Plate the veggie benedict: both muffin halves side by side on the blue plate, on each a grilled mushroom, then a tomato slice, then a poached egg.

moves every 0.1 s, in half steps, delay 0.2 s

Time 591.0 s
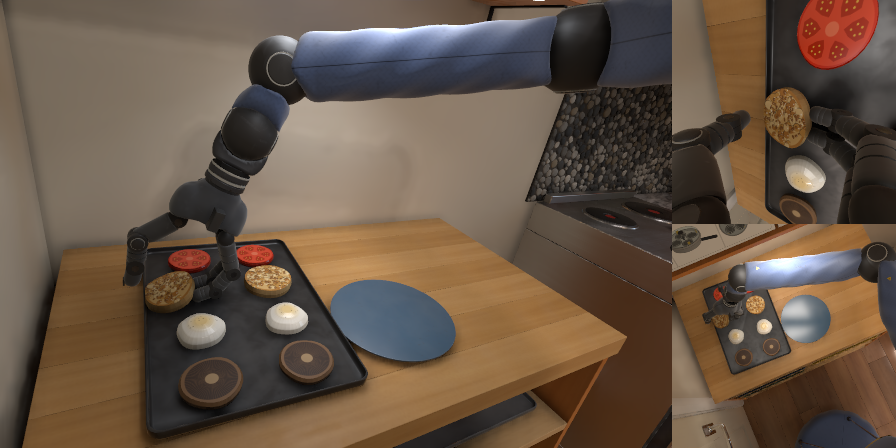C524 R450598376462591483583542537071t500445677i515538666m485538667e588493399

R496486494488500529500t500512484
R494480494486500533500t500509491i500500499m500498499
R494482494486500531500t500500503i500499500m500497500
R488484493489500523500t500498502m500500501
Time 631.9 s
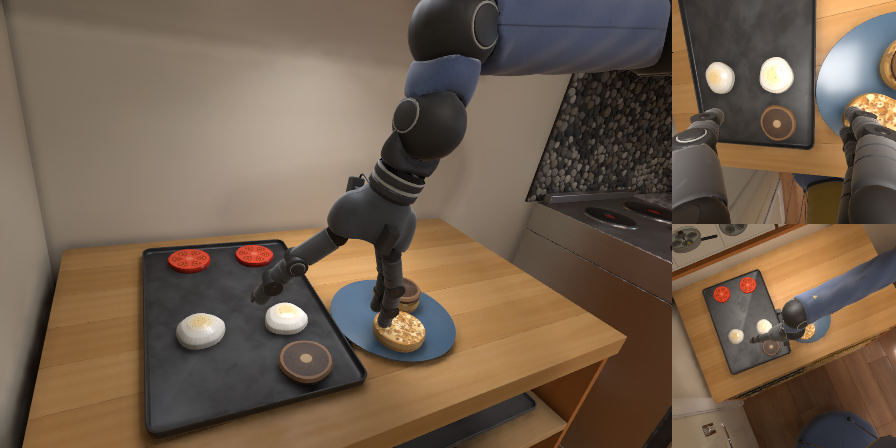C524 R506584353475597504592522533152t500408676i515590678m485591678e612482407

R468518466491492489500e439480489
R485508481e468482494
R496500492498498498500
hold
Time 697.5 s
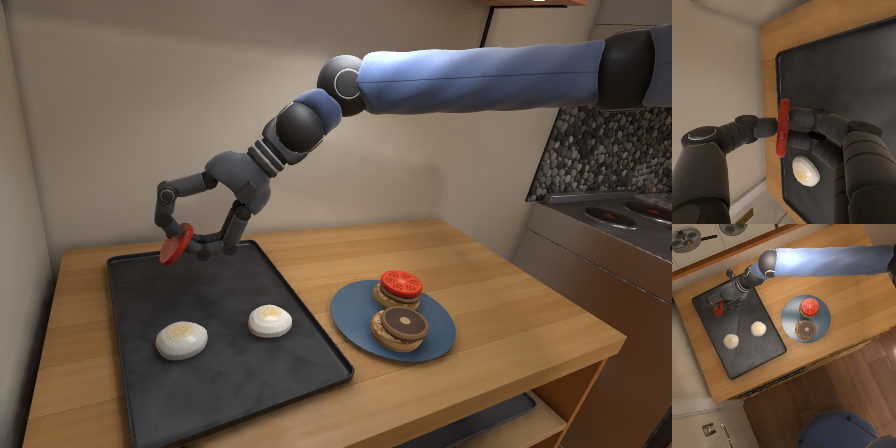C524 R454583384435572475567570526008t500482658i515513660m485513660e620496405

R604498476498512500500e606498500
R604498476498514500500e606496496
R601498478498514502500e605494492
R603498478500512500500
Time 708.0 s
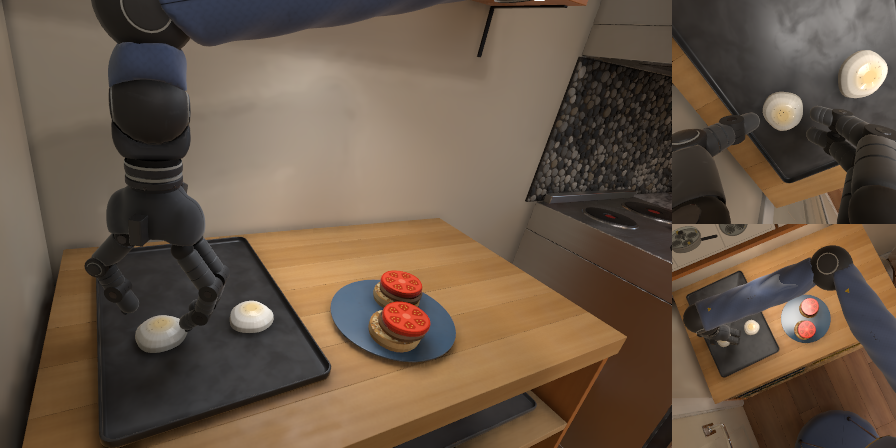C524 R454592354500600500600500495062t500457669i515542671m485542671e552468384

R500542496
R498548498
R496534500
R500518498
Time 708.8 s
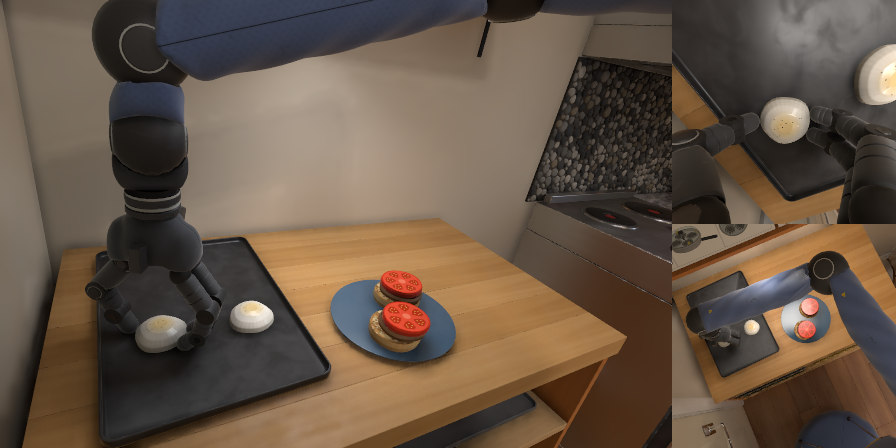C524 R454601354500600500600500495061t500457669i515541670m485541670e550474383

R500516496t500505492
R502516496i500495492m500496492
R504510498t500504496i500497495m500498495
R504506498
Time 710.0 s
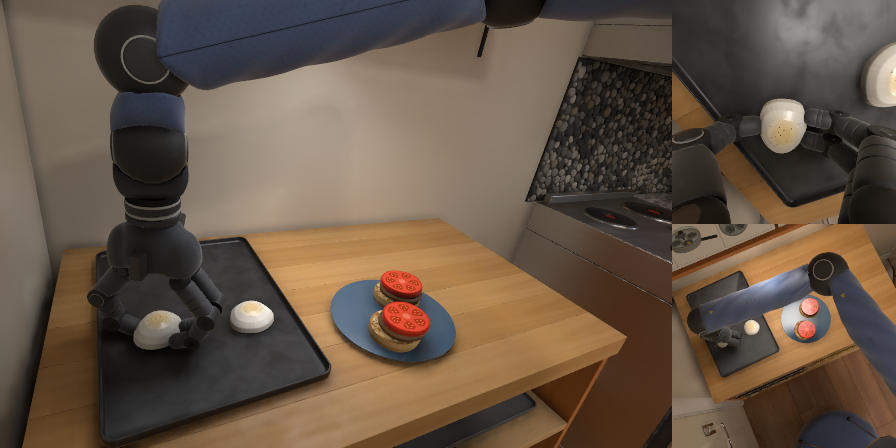C524 R454603353499600500600501495043t500465661i515531659m485530659e550476383

Rt500501499i500498500
hold
Ri500499500m500499500
Rt500501500
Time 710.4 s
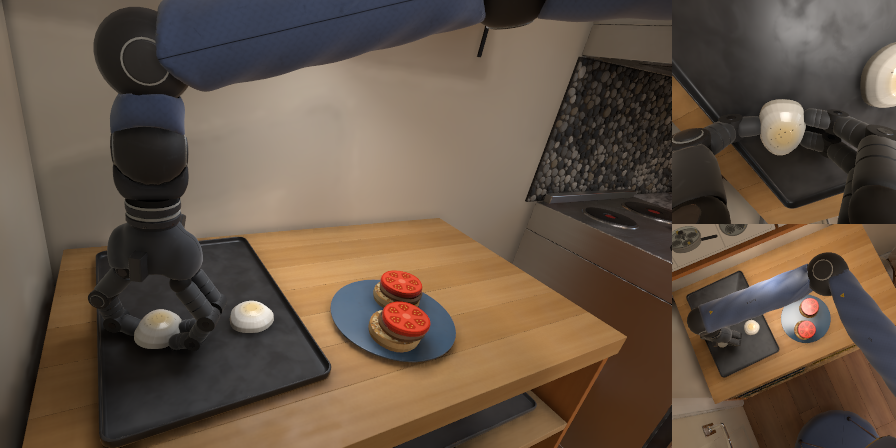C524 R454604353500600500600500495043t500465660i515530660m485530659e550476382

R500492498
R500484498t500500499i500499500
R500476496
R502470496t500501500
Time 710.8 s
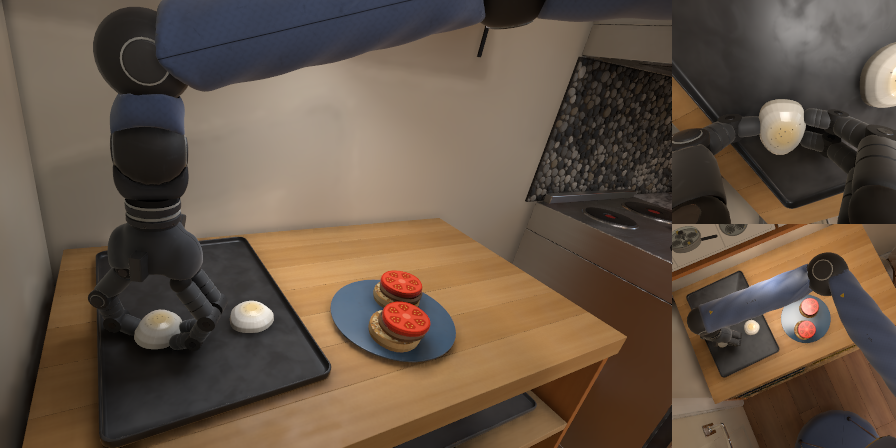C524 R454603354500600500600500495044t500464660i515531660m485530660e550475383

R512464503t500501500
R526460507m500500501
R543456516e531450524
R557456521500500500500e542436528
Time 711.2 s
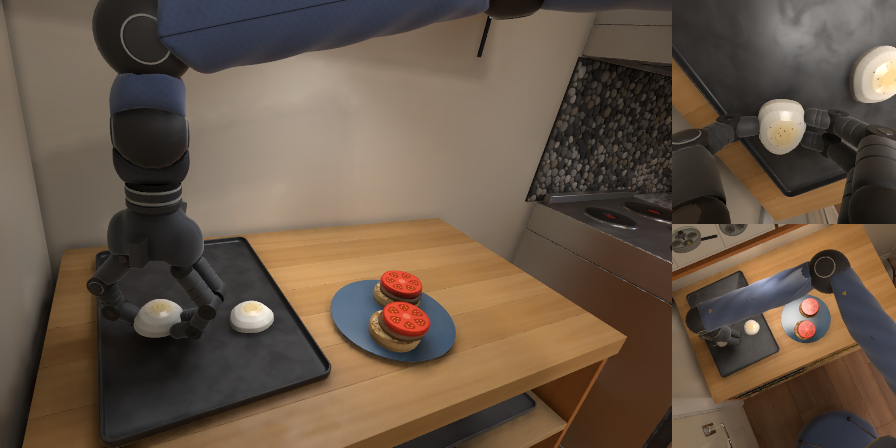C524 R455598354500600500600500495045t500463660i515531660m485530660e552472384

R569462526502500504500
R579476528504500506500m500499499
R584486533504500506500
R586492533502500506500
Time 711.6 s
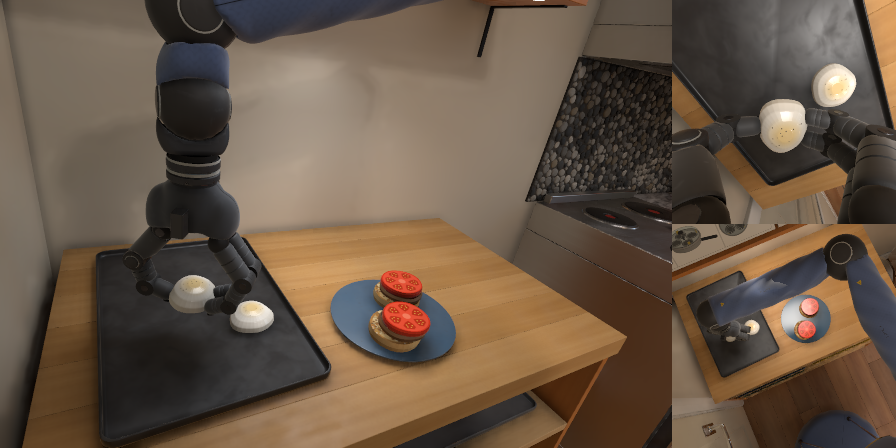C524 R468589359498600502600503495046t500463660i515531660m485531661e567461393

R586496533502500508500
R584496533504500508500e604512538
R584496531504500506500e600514532
R584496531502500504500
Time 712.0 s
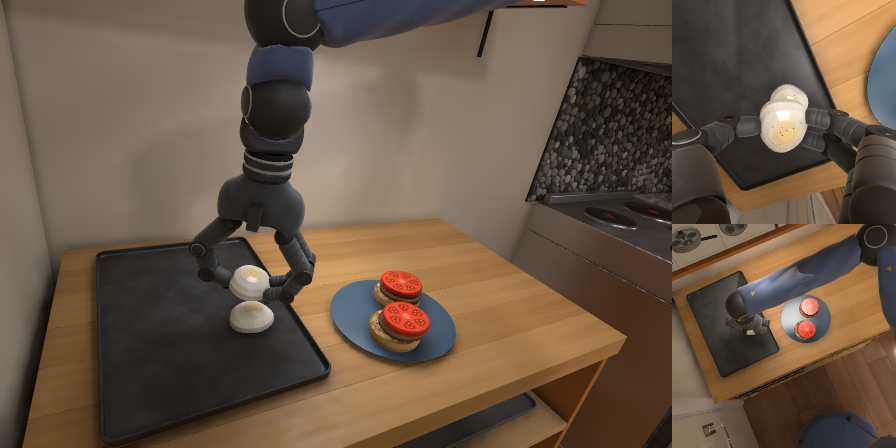C524 R486588367491600504599509495046t500463660i515531660m485531660e589461402

R584496533500500500500
R584498535498500494500
R582500535496500492500
R580498534497500490500e568496510
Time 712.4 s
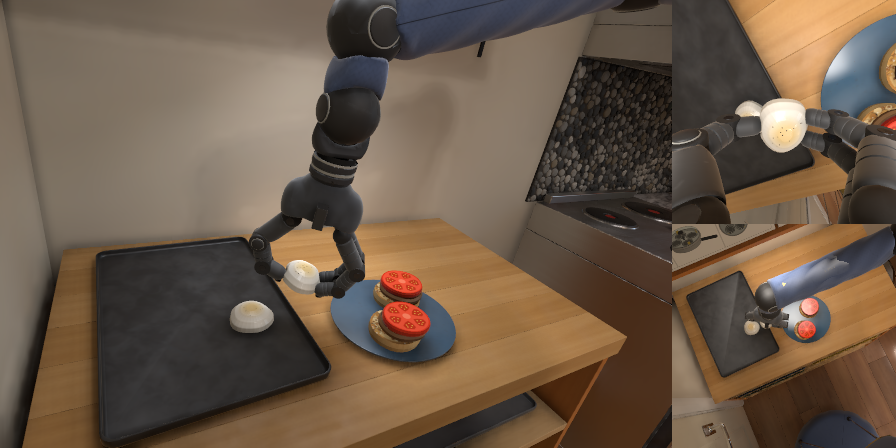C524 R501588374488599505599512495046t500463660i515531660m485531660e605462406

R582498535495500490500e568492508
R582498533495500490500e566496506
R580500532496500492500e564496504
R576500530498500492500
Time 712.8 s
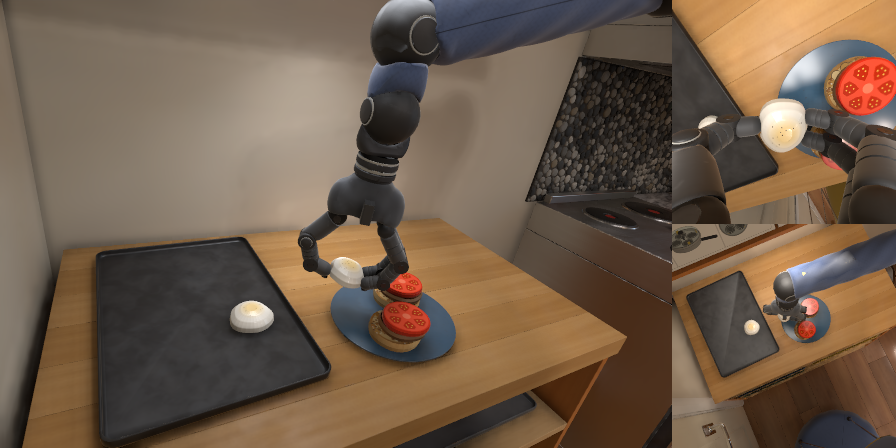C524 R521588383495600502600505495046t500463660i515531660m485531660e624460409

R565498526498500494500
R555498521
R543496516
R531496512
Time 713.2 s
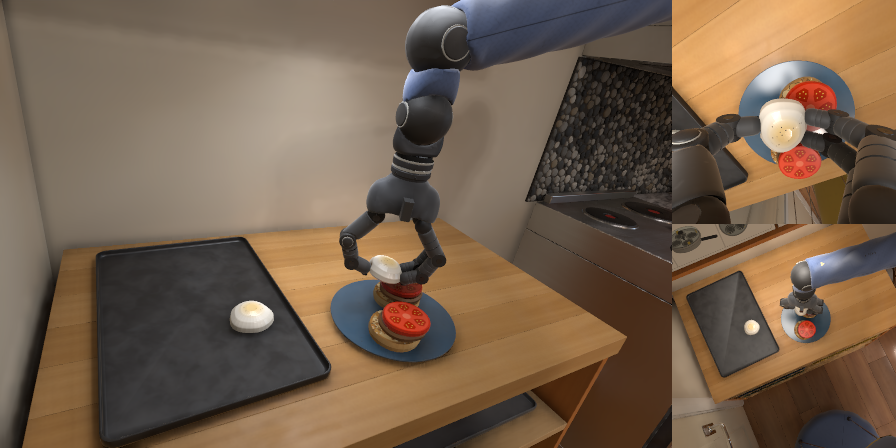C524 R535588389499600500600501495046t500463660i515531660m485531660e633460409

R518496505
R506496498500500498500
hold
hold
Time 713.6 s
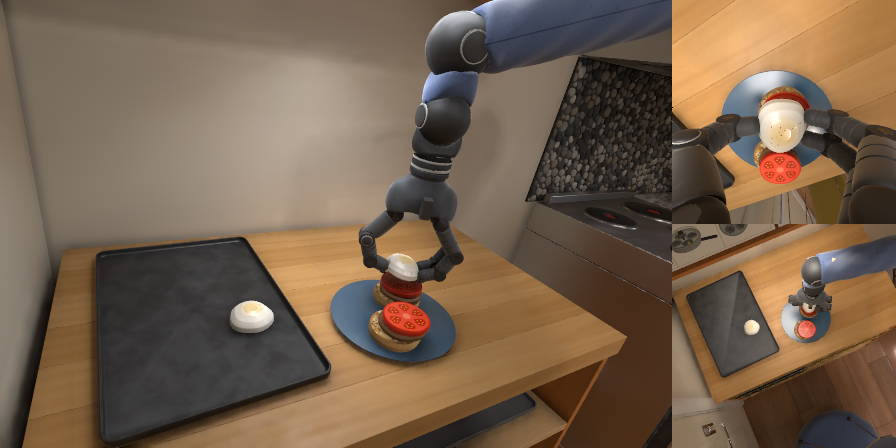C524 R542588392500600500600500495046t500463660i515531660m485531660e641460408

R502506498
R504514498
R502516498
R500512498
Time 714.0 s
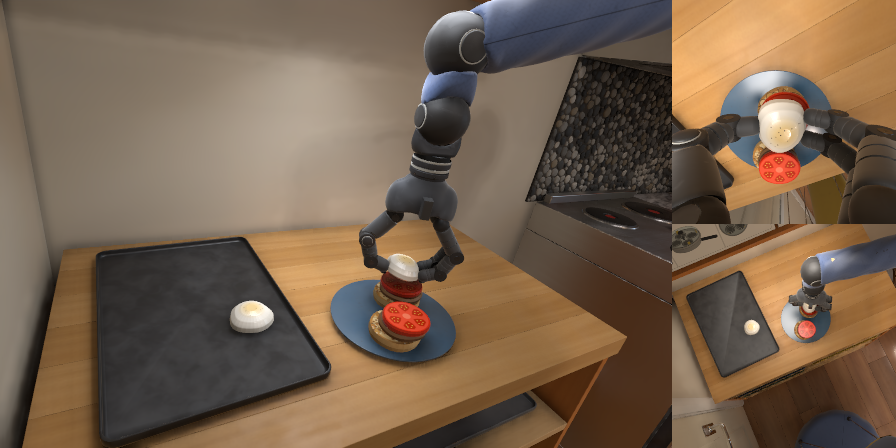C524 R542589392500600500600500495046t500463660i515531660m485531660e640460409

hold
R500500496
hold
hold
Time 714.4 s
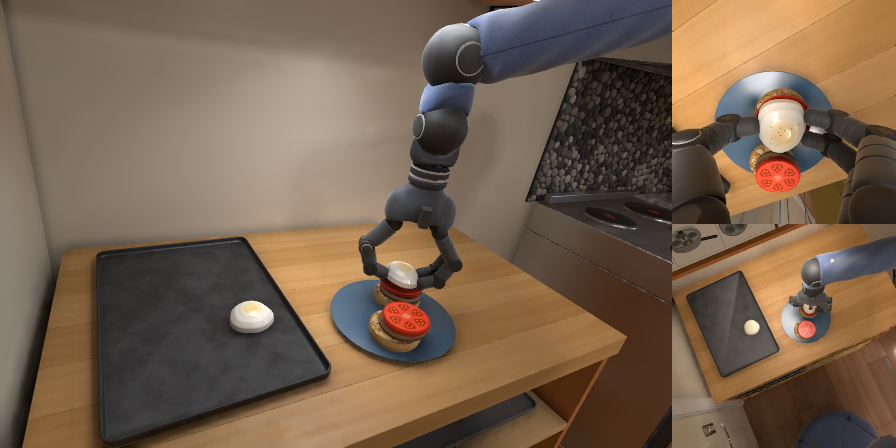C524 R543592392501600500600499495046t500463660i515531660m485531660e640462409

R500486498
R500476498t500501502i500501502m500501502
R500474496t500498507i500506507m500506507
R500478496502500502500t500497507i500507507m500509509
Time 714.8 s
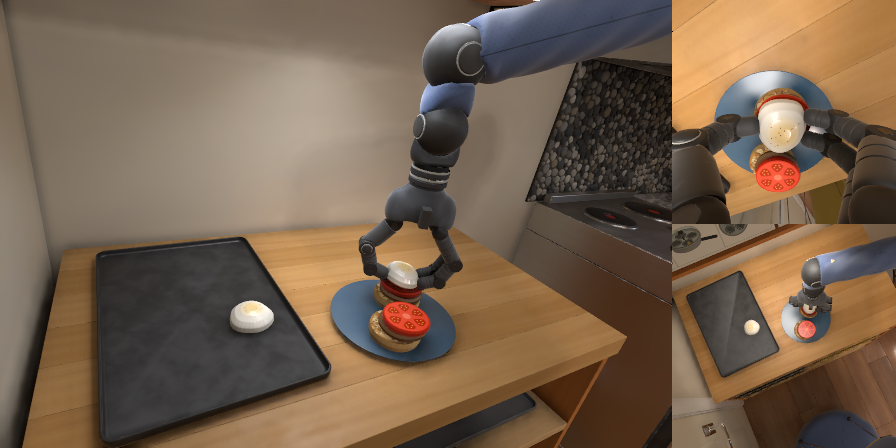C524 R543592392500600500600500495046t500463660i515531660m485531660e640462409

R500474496512500509500t500495506i500508507m500507507
R502470494521500515500t500494504e536488496
R504470492527500518500t500497502i500502502
R502476492525500517500t500500499
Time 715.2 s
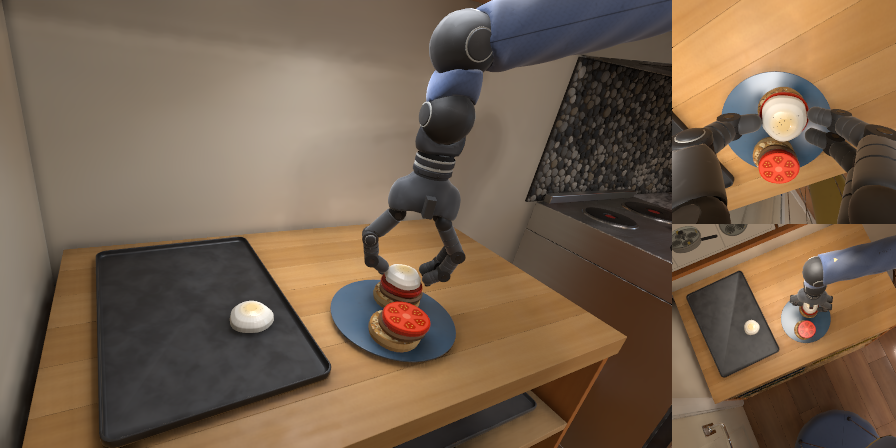C524 R543586392496600505600504495060t500458668i515540669m485541669e645459408

R500486494515500513500t500502498
hold
R498496498502500500500t500501500
hold
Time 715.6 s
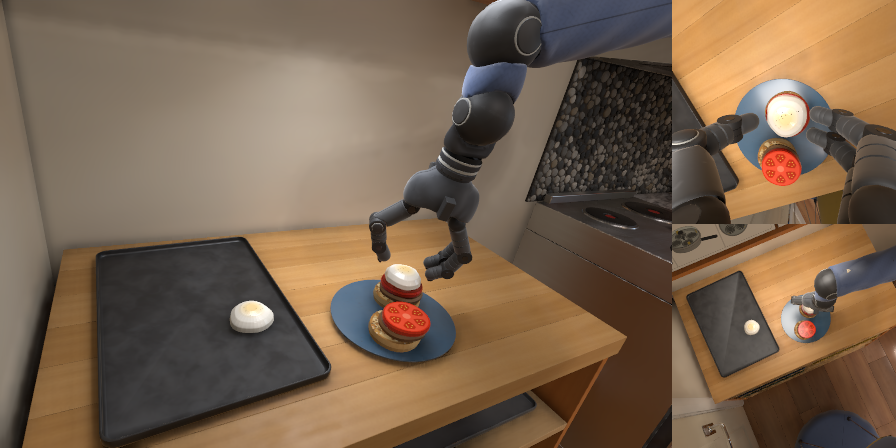C524 R543582392486597519599515496061t500457668i515541670m485541670e650459408

hold
hold
hold
R485484489504500502500t500499501m500500501
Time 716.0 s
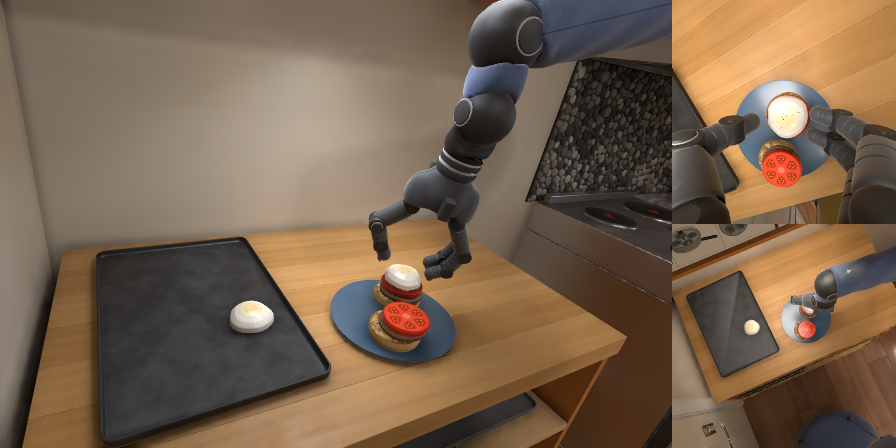C524 R543582392486597520599515496061t500458668i515541670m485541670e649459408

R465470480506500504500
R443456473510500507500
R430452466512500509500e432476502
R416460459
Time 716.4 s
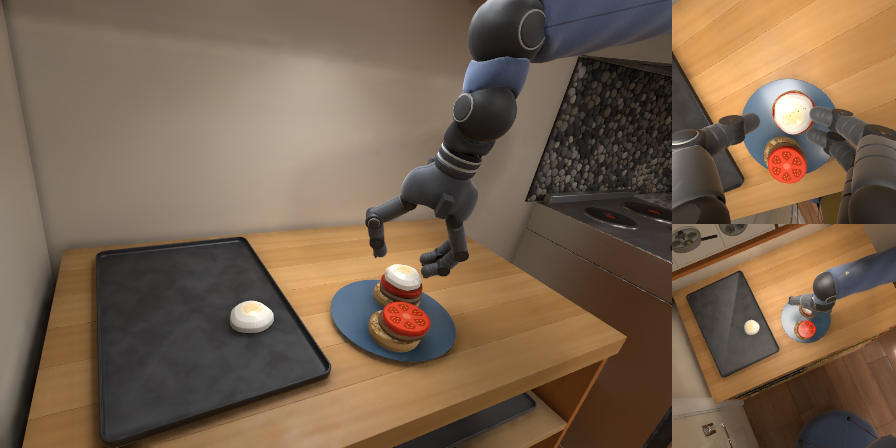C524 R539579390484596522599517497062t500457669i515541670m485541671e646457408

R406472459502500500500
R402488461496500496500
R400502458492500494500e382496489
R404514459490500493500
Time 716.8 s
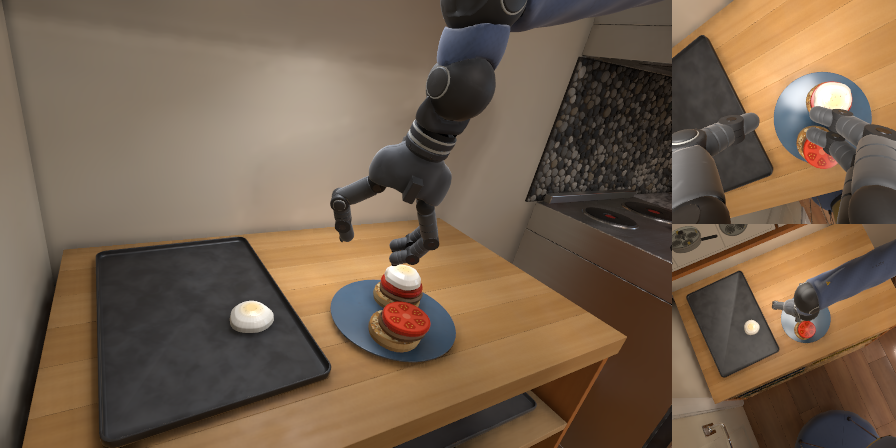C524 R519571382481595526598520498062t500457669i515541670m485541671e621452408

R406522459488500493500
R414540463485500489500
R420556470481500487500
R429562474479500487500
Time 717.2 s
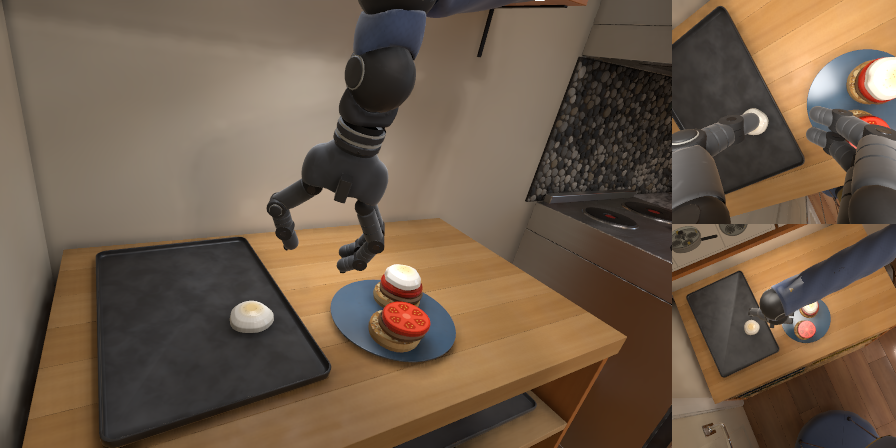C524 R502575375486597519599515496062t500457669i515541670m485541671e603453405

R441556477481500487500e427544478
R457544482484500491500e445534481
R471530486490500495500e463522486
R486512491496500498500e482516495
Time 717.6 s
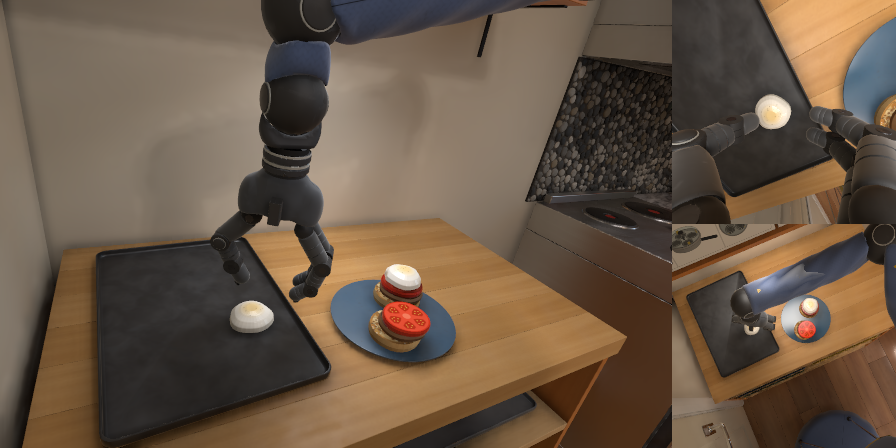C524 R487588369497600505600503494062t500457669i515541670m485541671e583462400

Re494508500
hold
hold
R498520500
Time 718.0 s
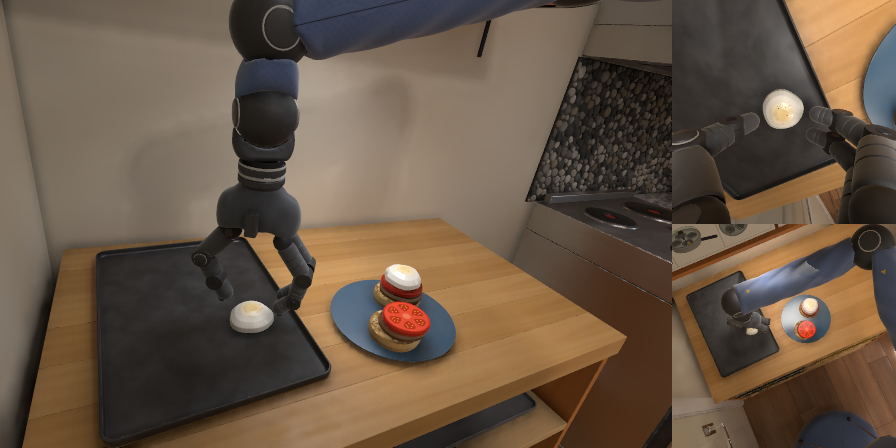C524 R483592367500600500600500494062t500457669i515541670m485541671e578465398

R498542500
R498548498
R498536500
R500520498
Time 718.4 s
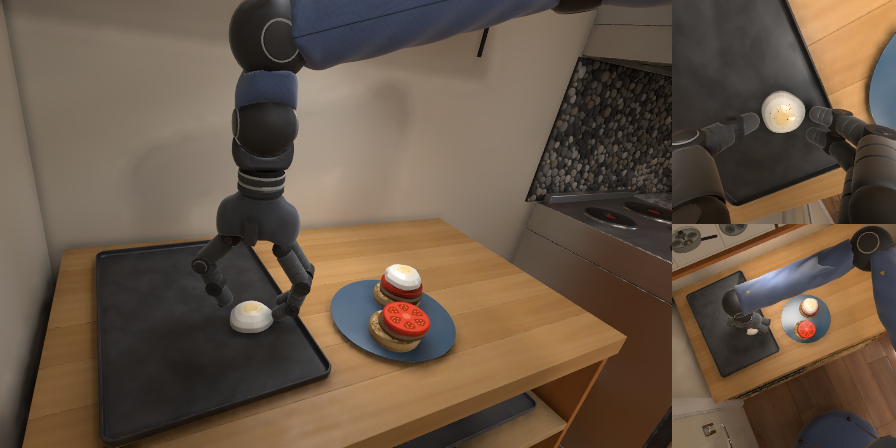C524 R483598367501600500600499494062t500457669i515541670m485541671e577469398

hold
hold
hold
R502512496t500502498i500496494m500496494
